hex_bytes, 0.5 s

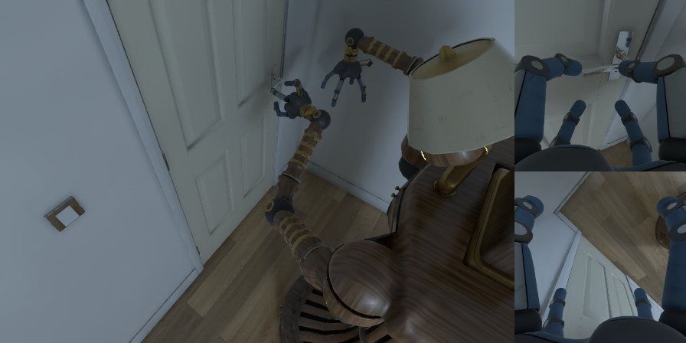R 438 989 1285, 3 100 -4, -56 -2 -83, 195, tips 0 -110 179, 109 0 179, 0 109 179, -109 0 179. L 117 909 1165, -49 21 85, 45 -77 45, 79, tips 0 50 179, 50 0 179, 0 -50 179, -50 0 179. Camera 1943, 0 79 62, 100 0 0

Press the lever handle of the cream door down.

8007FF8008008008000008008008008008008008008008008008008007F18477FB8197F783A97E800800800800800800800800800800800800
